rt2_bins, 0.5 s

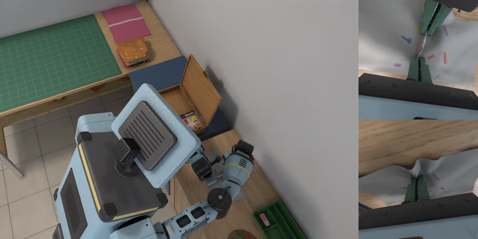R 571 -32 18, -33 0 -94, 1 -100 0, 4. L 496 -30 17, 35 1 -94, 3 -100 0, 3. Base. Camera 81 -514 1445, 24 51 -83, 91 -41 1

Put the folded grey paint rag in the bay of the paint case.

0 133 138 199 129 128 106 244 133 144 199 128 128 105 245 128 128 128
